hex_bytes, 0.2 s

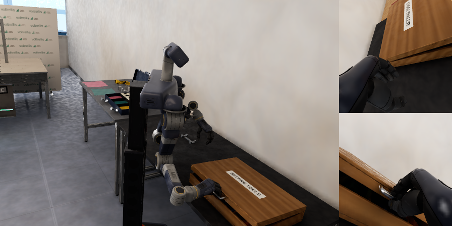R 296 840 1153, 65 67 37, 58 -74 32, 3, tips 15 38 124, 21 56 126, 4 55 125, -13 56 122, -27 59 109. L 281 770 1583, -1 100 -1, -82 0 57, 44, tips 15 -17 125, 21 -76 125, 4 -76 125, -12 -77 122, -28 -79 109. Base. Camera 1799, 3 35 94, 100 -8 0

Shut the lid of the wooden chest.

8017AC836800800800FFF8008008008008008008008008008008008008008008008008008008008008008A8800800800800800800800800800800800800800800800800800800
